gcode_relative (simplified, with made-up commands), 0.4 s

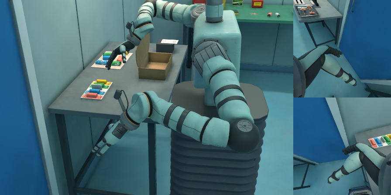R 404 3 321, 9 83 -55, 82 -38 -42, 81, tips 13 -10 103, 18 89 104, 3 90 105. L 358 424 237, 59 -52 -61, -31 -85 43, 81, tips 13 10 103, 18 -89 104, 3 -89 105. Base. Camera 74 1300 876, 14 -87 -47, -99 -14 -2

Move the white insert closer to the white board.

T1 G91 G1 X19.1 Y-27.3 Z-57.4 A0.0 B22.7 C-15.0 S80.6
T2 G91 G1 X0.0 Y0.4 Z-0.1
